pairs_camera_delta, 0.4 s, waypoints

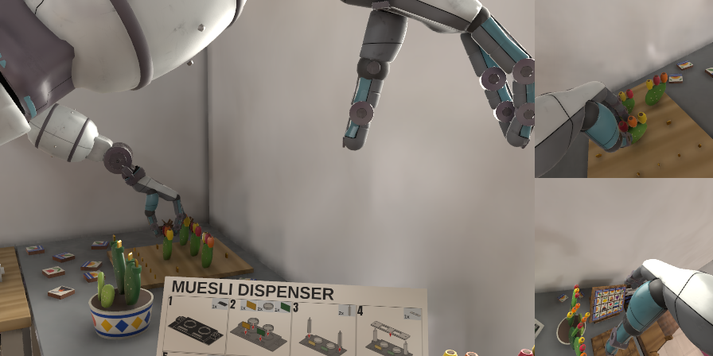R 152 -46 553, 9 98 18, 96 -3 -29, 119, tips 21 -14 152, 30 130 154, 6 130 155. L -301 153 1770, 7 100 6, -91 8 -41, 24, tips 21 -36 153, 34 -79 155, 9 -82 155. Camera 629, 1 -98 -21

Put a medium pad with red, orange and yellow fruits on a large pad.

R: position x=+0 y=+0 z=+0 thumb thumb_x=+0 thumb_y=+0 thumb_z=+0 index index_x=+0 index_y=+0 index_z=+0 middle middle_x=+0 middle_y=+0 middle_z=+0 | L: position x=+0 y=+43 z=+9 rotation rx=+0.1 ry=+0.0 rz=-0.1 grip=-15 thumb thumb_x=+0 thumb_y=-7 thumb_z=+0 index index_x=+0 index_y=+10 index_z=+0 middle middle_x=+0 middle_y=+10 middle_z=+0
